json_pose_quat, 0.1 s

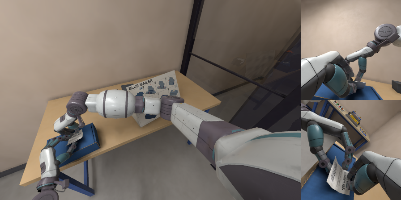R 626 227 100, 20 0 -98, 10 99 3, 8, tips 21 44 153, 30 73 155, 6 72 154. L 552 232 117, 78 -46 -43, -62 -45 -64, 22, tips 22 -37 153, 30 -79 154, 5 -80 154. Base. Head -25 42. Camera 120 -36 662, 68 -31 -67, -42 -91 0
{"right": {"position": [0.626, 0.227, 0.100], "rotation": [0.102, 0.052, 0.993, 0.007], "gripper": 0.008, "thumb": [0.021, 0.044, 0.153], "index": [0.030, 0.073, 0.155], "middle": [0.006, 0.072, 0.154]}, "left": {"position": [0.552, 0.232, 0.117], "rotation": [0.066, -0.667, 0.519, -0.530], "gripper": 0.022, "thumb": [0.022, -0.037, 0.153], "index": [0.030, -0.079, 0.154], "middle": [0.005, -0.080, 0.154]}, "base": [0.000, 0.000, 0.000], "head": [-0.436, 0.732]}

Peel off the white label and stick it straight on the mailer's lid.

{"right": {"position": [0.626, 0.224, 0.088], "rotation": [0.100, 0.049, 0.994, -0.004], "gripper": 0.006, "index": [0.031, 0.070, 0.155]}, "left": {"position": [0.549, 0.233, 0.118], "rotation": [0.066, -0.668, 0.519, -0.529], "gripper": 0.021, "thumb": [0.020, -0.038, 0.153]}}
